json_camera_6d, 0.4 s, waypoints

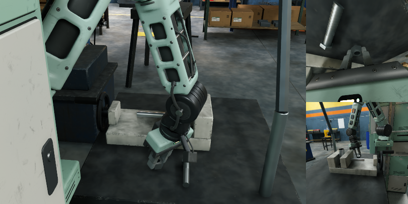R 11 152 841, -27 69 67, -76 27 -59, 29. Camera 525, 1 -90 -43
{"arm": {"position": [0.011, 0.152, 0.841], "rotation": [0.588, 0.670, -0.453, -0.762, 0.270, -0.589], "gripper": 0.029}}

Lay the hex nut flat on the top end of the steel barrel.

{"arm": {"position": [0.020, 0.072, 0.815], "rotation": [0.412, 0.722, -0.556, -0.890, 0.190, -0.414], "gripper": 0.019}}
